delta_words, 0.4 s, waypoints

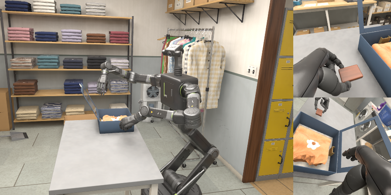R -325 481 1945, 0 100 0, -9 0 -100, 96, tips 15 -12 123, 21 105 124, 4 106 126, -13 106 121, -28 104 103. L -121 625 1542, -20 82 53, 95 4 30, 23, tips 15 -20 125, 15 -71 125, 6 -44 66, -10 -41 59, -21 -41 53. Base. Camera 713, 1 26 97, 100 -4 0

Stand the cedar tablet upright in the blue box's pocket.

R right 0t500501500i500500500m500500500r500500500l500501500 L left 30 up 70 away 25 tipnear 18 cw 15 tipleft 10 close 15t500495498i501505499m500500500r500500501l501501501 B500500500
